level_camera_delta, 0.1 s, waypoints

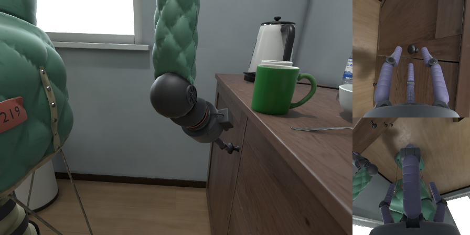R -45 -112 57, 0 100 0, -5 0 -100, 102. L 124 229 464, 52 61 60, 46 -79 41, 49. Camera 931, 1 35 94, 100 -3 0

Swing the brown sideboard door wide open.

R500500501 L504513486509501499500
